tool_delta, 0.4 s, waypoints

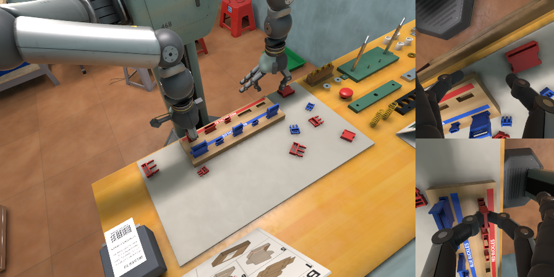R -129 564 442, -7 99 15, -48 -16 86, 0, tips 0 -6 143, 23 78 145, 0 7 145, -23 87 141. L 157 586 638, 0 100 0, 100 0 -8, 61, tips 0 40 145, 23 -100 131, 0 -38 147, -23 -102 129. Base. Camera 646, -10 80 59, 99 12 0

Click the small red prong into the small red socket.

R500500500t500525484i500500500m500459468r500500500 L500500527500500500501t500500500i500497497m500500500r500500500 B500500500
